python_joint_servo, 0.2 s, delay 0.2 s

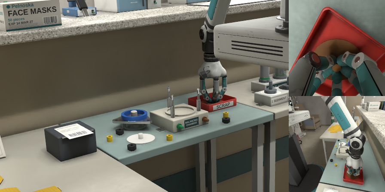R joints 20 70 74 0 37 3, 642 -209 28, 0 0 -100, 92 -39 0, 11, tips 0 -14 146, 13 -4 146, 8 10 147, -8 11 147, -13 -4 147. Torso joints 799. Base. Camera -678 972 532, 81 -53 -26, -56 -82 -6
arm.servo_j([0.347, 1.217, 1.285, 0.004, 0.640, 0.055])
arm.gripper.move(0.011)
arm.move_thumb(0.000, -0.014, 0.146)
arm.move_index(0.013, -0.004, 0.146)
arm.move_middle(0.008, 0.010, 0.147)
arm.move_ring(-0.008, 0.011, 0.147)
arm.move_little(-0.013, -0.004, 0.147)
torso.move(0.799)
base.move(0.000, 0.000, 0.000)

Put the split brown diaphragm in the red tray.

arm.servo_j([0.347, 1.224, 1.282, 0.004, 0.634, 0.055])
arm.gripper.move(0.000)
arm.move_thumb(0.000, -0.008, 0.143)
arm.move_index(0.004, -0.001, 0.141)
arm.move_middle(0.002, 0.002, 0.142)
arm.move_ring(-0.003, 0.004, 0.143)
arm.move_little(-0.003, -0.001, 0.142)
